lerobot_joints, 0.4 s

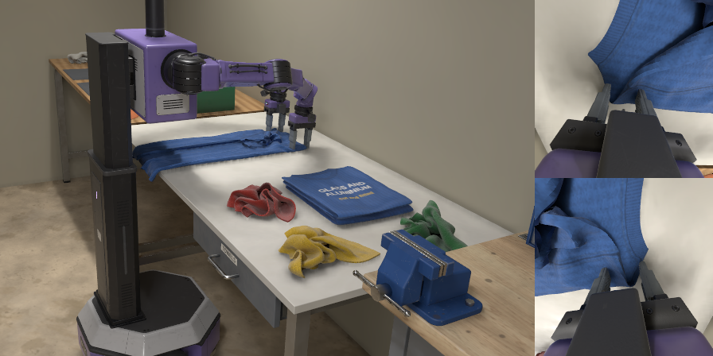R joints 89 8 63 56 -49 -83 -22, 591 -60 816, -5 0 -100, 100 -1 -5, 53. L joints 68 22 105 60 -75 -106 -21, 606 159 815, -5 0 -100, -100 0 5, 46. Torso joints 743. Base. Camera -596 -1902 1546, 46 81 -37, 88 -48 5
{"right_j1.pos": 89.5, "right_j2.pos": 7.9, "right_j3.pos": 63.3, "right_j4.pos": 55.6, "right_j5.pos": -48.6, "right_j6.pos": -82.9, "right_j7.pos": -21.7, "right_grip.pos": 56, "left_j1.pos": 68.2, "left_j2.pos": 22.4, "left_j3.pos": 104.9, "left_j4.pos": 59.6, "left_j5.pos": -74.9, "left_j6.pos": -106.0, "left_j7.pos": -21.2, "left_grip.pos": 49, "t1.pos": 743.1, "forward.pos": 0.0, "left.pos": 0.0, "turn_left.pos": 0.0}

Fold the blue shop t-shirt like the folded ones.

{"right_j1.pos": 89.3, "right_j2.pos": 8.0, "right_j3.pos": 63.1, "right_j4.pos": 55.8, "right_j5.pos": -48.6, "right_j6.pos": -82.6, "right_j7.pos": -21.7, "right_grip.pos": 38, "left_j1.pos": 67.9, "left_j2.pos": 22.7, "left_j3.pos": 104.6, "left_j4.pos": 60.2, "left_j5.pos": -75.0, "left_j6.pos": -105.7, "left_j7.pos": -21.0, "left_grip.pos": 38, "t1.pos": 742.6, "forward.pos": -0.1, "left.pos": 0.0, "turn_left.pos": 0.0}
